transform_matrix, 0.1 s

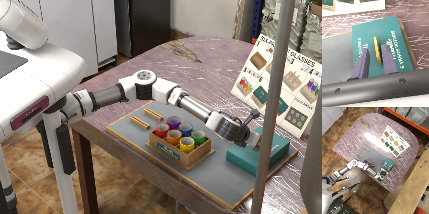R 653 -598 123, 77 -20 -60, -26 -97 0, 24. Base. Camera -666 -967 1175, 71 41 -57, 50 -87 -1
matrix: 0.578 -0.256 0.775 0.653 -0.153 -0.967 -0.204 -0.598 0.801 -0.001 -0.598 0.123; gripper: 0.024
base: 0.000 0.000 0.000

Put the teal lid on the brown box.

matrix: 0.578 -0.256 0.775 0.671 -0.154 -0.967 -0.205 -0.603 0.801 -0.001 -0.598 0.101
